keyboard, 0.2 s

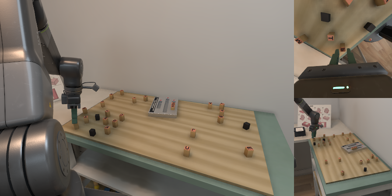R -327 362 620, -16 99 -6, 38 0 -92, 25. Camera 423, -2 41 91, 100 4 0

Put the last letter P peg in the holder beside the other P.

> a2 f11 s1
